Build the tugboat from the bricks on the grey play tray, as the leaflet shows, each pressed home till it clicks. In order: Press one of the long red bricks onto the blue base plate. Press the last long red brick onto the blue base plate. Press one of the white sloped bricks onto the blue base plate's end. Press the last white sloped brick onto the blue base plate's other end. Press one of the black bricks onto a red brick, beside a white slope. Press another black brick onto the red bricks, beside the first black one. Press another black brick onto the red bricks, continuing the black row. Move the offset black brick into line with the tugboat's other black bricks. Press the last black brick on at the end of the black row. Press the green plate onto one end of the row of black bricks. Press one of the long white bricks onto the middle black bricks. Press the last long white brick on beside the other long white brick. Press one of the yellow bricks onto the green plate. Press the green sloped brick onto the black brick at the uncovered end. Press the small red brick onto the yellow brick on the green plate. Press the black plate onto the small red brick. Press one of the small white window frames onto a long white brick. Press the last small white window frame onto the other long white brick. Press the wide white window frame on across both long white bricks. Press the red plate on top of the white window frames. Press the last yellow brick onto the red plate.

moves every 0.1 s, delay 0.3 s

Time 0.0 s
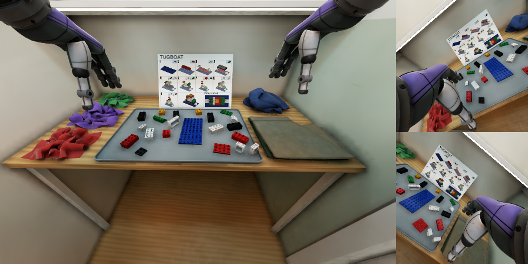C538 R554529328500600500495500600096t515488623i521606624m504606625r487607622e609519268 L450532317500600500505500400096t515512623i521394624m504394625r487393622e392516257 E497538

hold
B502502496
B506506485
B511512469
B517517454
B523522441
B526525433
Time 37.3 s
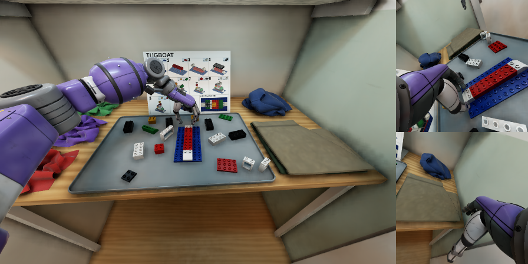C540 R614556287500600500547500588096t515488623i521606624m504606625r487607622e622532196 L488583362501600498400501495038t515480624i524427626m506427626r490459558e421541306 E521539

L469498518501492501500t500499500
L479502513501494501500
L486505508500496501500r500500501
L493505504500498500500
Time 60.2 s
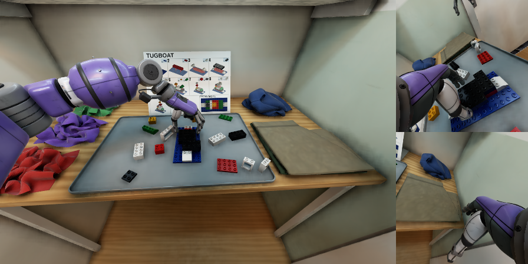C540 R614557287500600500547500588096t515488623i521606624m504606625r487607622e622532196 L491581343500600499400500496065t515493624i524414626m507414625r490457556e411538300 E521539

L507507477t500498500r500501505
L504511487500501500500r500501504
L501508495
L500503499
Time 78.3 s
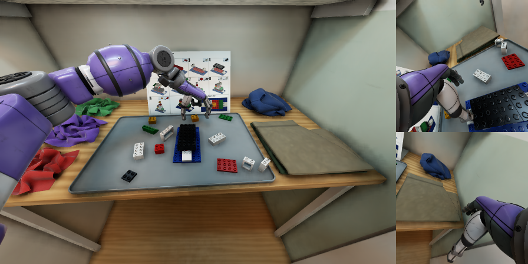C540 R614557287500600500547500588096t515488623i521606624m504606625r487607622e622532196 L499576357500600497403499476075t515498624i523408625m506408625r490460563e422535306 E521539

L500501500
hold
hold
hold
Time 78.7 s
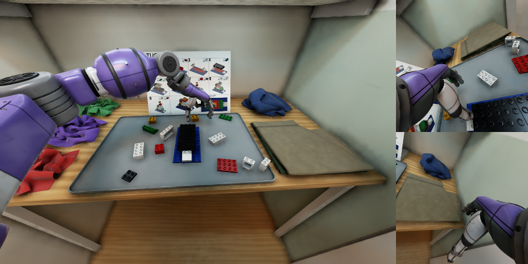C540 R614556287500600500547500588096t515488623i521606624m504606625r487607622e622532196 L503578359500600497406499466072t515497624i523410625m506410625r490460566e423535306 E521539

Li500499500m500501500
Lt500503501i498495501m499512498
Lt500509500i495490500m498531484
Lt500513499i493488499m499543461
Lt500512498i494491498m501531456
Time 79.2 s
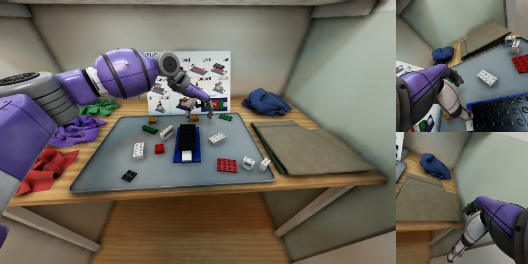C540 R614556287500600500547500588096t515488623i521606624m504606625r487607622e622532196 L503578359500600497406499466072t515497624i523409625m506411625r490460566e423535306 E521539

Lm501514469
Lm501503487
Li500498499m500501495
hold
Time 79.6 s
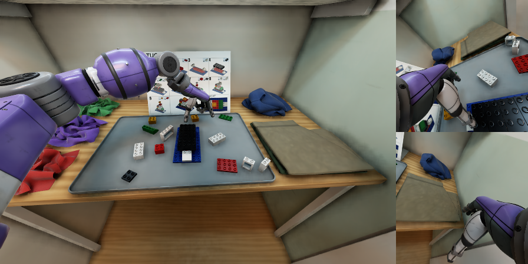C540 R614557287500600500547500588096t515488623i521606624m504606625r487607622e622532196 L503578359500600497406499466070t515511623i516396624m506455583r490460566e423535306 E521539

Lt500498501i500501500m500500499
L503498501500498500500t500489502i499505501
L507496504500494500500t500490502
L514497508501489500500i500500499
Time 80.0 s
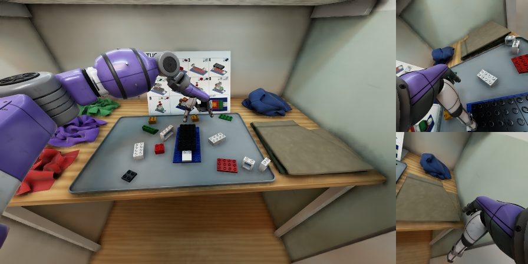C540 R614557287500600500547500588096t515488623i521606624m504606625r487607622e622532196 L503578359500600497406499466070t515512623i515398625m506457575r490460566e423535306 E521539

L522500512501483500500t500496500
L529504515501478500500i500496498
L532507518501474500500i500495498e531492509
L533510519501473500500t500491501i500503501m500500499r500500499e537492509
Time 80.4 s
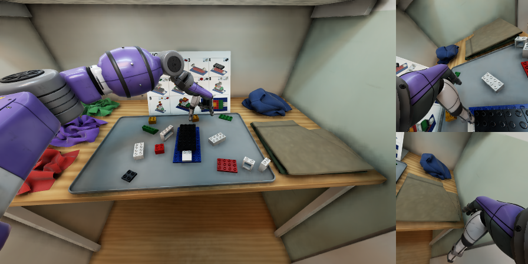C540 R614556287500600500547500588096t515488623i521606624m504606625r487607622e622532196 L507577361500600498411499455056t515502625i515407627m506457574r490460566e425534307 E521539

L533511518502474500500t500500499i500494498m500499500r500500501
L529513516502477501500t500501499i500495498m500499500r500500501
L524513514501480501500t500504499i500497498m500500501
L518512510501485500500i500502499
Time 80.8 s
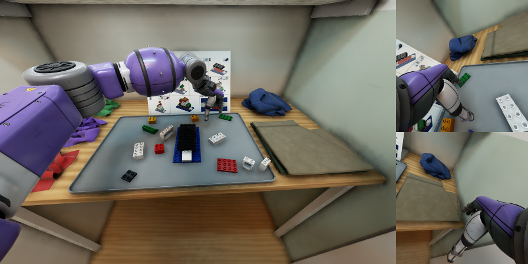C540 R614556287500600500547500588096t515488623i521606624m504606625r487607622e622532196 L520580369501600498432499426049t515496625i515408627m506457574r490460565e438532311 E521539

L513511507501490500500t500492501i500508501m500501499r500500499
L507509504501494500500t500501500i500502500m500500499r500500499
Lt500502500r501500500
Lr500500501
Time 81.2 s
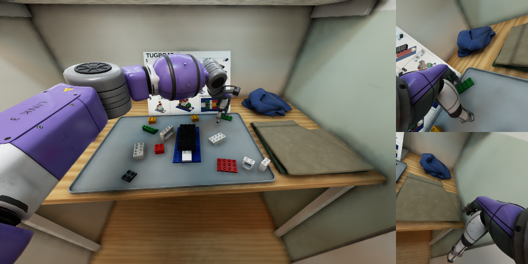C540 R614557287500600500547500588096t515488623i521606624m504606625r487607622e622532196 L529585374500600500453500412053t515499624i515406625m506456575r490460566e452532312 E521539

Lm500500501
hold
L500504500
L500509500
L500512500
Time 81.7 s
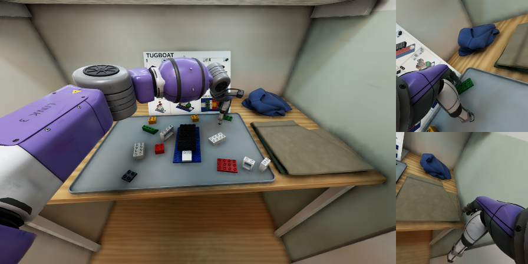C540 R614556287500600500547500588096t515488623i521606624m504606625r487607622e622532196 L530587375500600500456500410053t515500624i515407625m506456574r490460566e455533313 E521539

L500510500
L499507498
L498503495
L495500491
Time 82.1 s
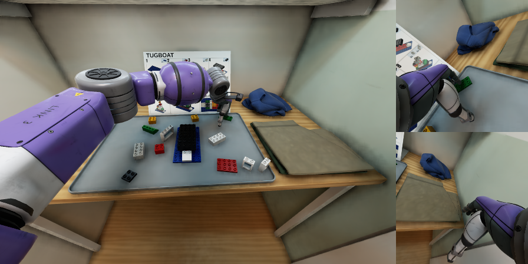C540 R614556287500600500547500588096t515488623i521606624m504606625r487607622e622532196 L530590375500600500456500410053t515500624i515407625m506456575r490460566e455535313 E521539

L493500487e487494500
L493500486
L494500486
L495500489
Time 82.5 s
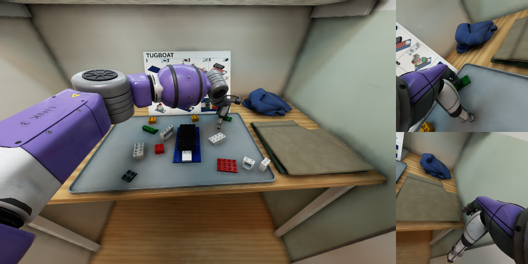C540 R614557287500600500547500588096t515488623i521606624m504606625r487607622e622532196 L529592372500600500456500410053t515500624i515406625m506456575r490460566e453536313 E521539

L497500493
L499497498
L500492500
L503488508
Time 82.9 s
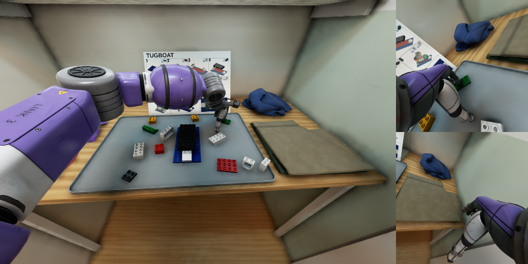C540 R614557287500600500547500588096t515488623i521606624m504606625r487607622e622532196 L527592367500600501456501410053t515500624i515406625m506456575r490460566e448534312 E521539

L509488518
L512492524
L513498524
L508501517
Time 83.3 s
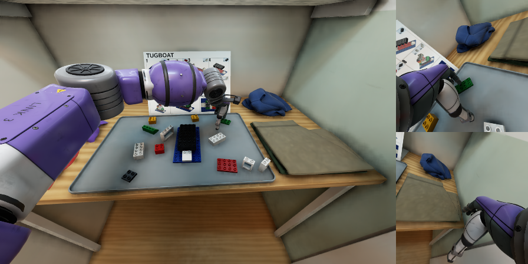C540 R614556287500600500547500588096t515488623i521606624m504606625r487607622e622532196 L527588369500600500456500410053t515500624i515407625m506456575r490460566e448533312 E521539

L504501508
hold
hold
Lt500499500i500501500
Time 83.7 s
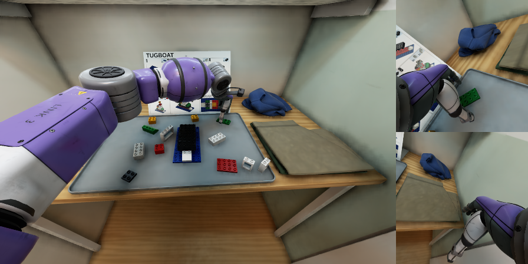C540 R614557287500600500547500588096t515488623i521606624m504606625r487607622e622532196 L531587377500600500456500410053t515500624i515407625m506456575r490460566e458534312 E521539

L500501500500501501500t500496499i500506495
L500502500t501492494i500512487
L500503500500501500500t501488486i501513483
Lt501489484i501510488
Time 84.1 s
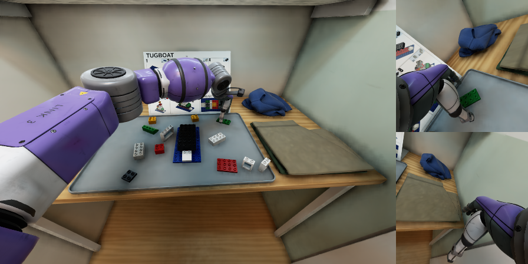C540 R614557287500600500547500588096t515488623i521606624m504606625r487607622e622532196 L532587377500600500456500410052t515499624i515408625m506456575r490460566e458534312 E521539

L500502500500501500500t500491488i500503494
L501502500i500503499
L501502500t500497498
L500501500t500500499i500503500m500500499r500500499
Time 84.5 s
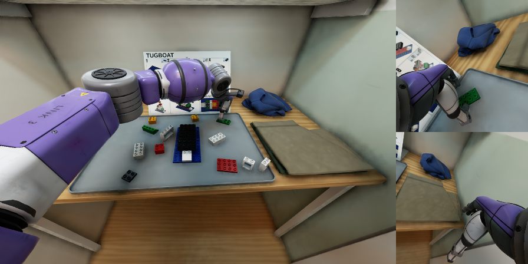C540 R614557287500600500547500588096t515488623i521606624m504606625r487607622e622532196 L531588377500600500455500411030t516485610i516424608m506456575r490460566e459535312 E521539

L500501500500501500500t500499500i500501500
L500502501
Li500499500
L500502500m500500501
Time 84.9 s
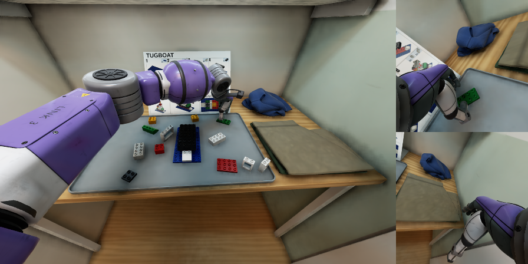C540 R614557287500600500547500588096t515488623i521606624m504606625r487607622e622532196 L532589377500600500454500411025t516482606i516426608m506456574r490460566e459535312 E521539

L500510499e500501500
L500519499
L500520500
L500515500
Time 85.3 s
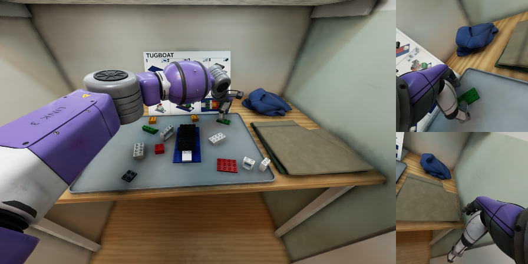C540 R614557287500600500547500588096t515488623i521606624m504606625r487607622e622532196 L532590377500600500454500411025t516481607i516425608m506456574r490460566e459536312 E521539

L500508500
hold
hold
hold
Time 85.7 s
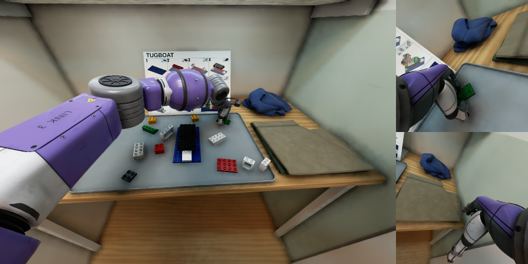C540 R614556287500600500547500588096t515488623i521606624m504606625r487607622e622532196 L532597377500600500454500411025t516481607i516425608m506456575r490460566e459538312 E521539

Lt501496500i501505500
hold
Li501505500
Li500505500
Lt500498500i500505500
Lt500497500i500505500
